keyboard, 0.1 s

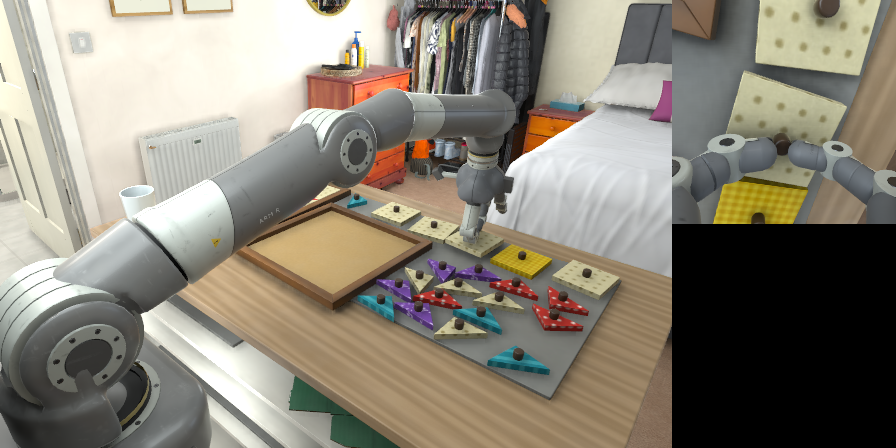R 311 488 942, 8 99 14, 50 -16 85, 8, tips 0 -18 158, 30 119 162, 0 13 160, -30 114 166. Base. Camera 533, 0 44 90, 100 1 0

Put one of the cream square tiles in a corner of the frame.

> a15 r11 w6 x8 index 0 -2 1 ring 0 -1 1
